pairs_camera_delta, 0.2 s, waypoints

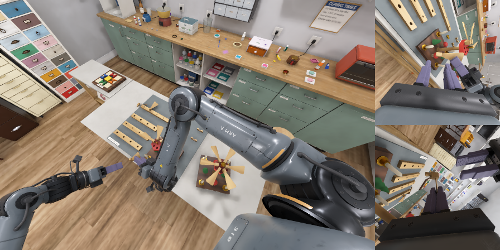R -252 172 633, -81 -31 50, -55 9 -83, 6. L -338 201 604, 55 -10 83, 75 -37 -54, 33. Base. Camera 866, 0 -51 -86

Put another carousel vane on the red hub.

R: position x=+0 y=+1 z=+1 rotation rx=-0.1 ry=+0.2 rz=-0.2 grip=-6 | L: position x=+0 y=+0 z=+0 rotation rx=+0.0 ry=+0.0 rz=-0.1 | base forward=+0 left=+0 turn_left=+0.0
